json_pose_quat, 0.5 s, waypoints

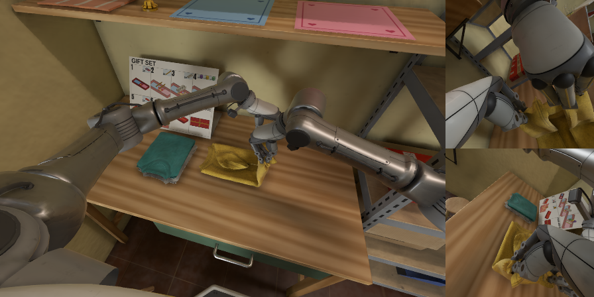R 563 7 154, 0 -18 -98, 20 96 -18, 0, tips 17 39 134, 26 53 135, 4 52 135, -11 51 131. L 676 5 153, 1 -20 -98, -17 96 -20, 0, tips 17 -39 135, 27 -54 136, 5 -56 136, -11 -51 132. Base. Head 16 49. Camera 132 22 670, 63 18 -75, 28 -96 0
{"right": {"position": [0.563, 0.007, 0.154], "rotation": [0.011, 0.102, 0.991, -0.091], "gripper": 0.000, "thumb": [0.017, 0.039, 0.134], "index": [0.026, 0.053, 0.135], "middle": [0.004, 0.052, 0.135], "ring": [-0.011, 0.051, 0.131]}, "left": {"position": [0.676, 0.005, 0.153], "rotation": [0.004, 0.088, -0.991, 0.100], "gripper": 0.000, "thumb": [0.017, -0.039, 0.135], "index": [0.027, -0.054, 0.136], "middle": [0.005, -0.056, 0.136], "ring": [-0.011, -0.051, 0.132]}, "base": [0.000, 0.000, 0.000], "head": [0.280, 0.849]}

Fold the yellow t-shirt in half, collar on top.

{"right": {"position": [0.562, 0.024, 0.156], "rotation": [0.013, 0.103, 0.990, -0.091], "thumb": [0.021, 0.074, 0.118], "index": [0.019, 0.032, 0.125], "middle": [0.005, 0.043, 0.129], "ring": [-0.011, 0.052, 0.132]}, "left": {"position": [0.676, 0.021, 0.156], "rotation": [0.006, 0.087, -0.991, 0.102], "thumb": [0.021, -0.077, 0.117], "index": [0.019, -0.032, 0.125], "middle": [0.006, -0.044, 0.130]}, "head": [0.281, 0.849]}
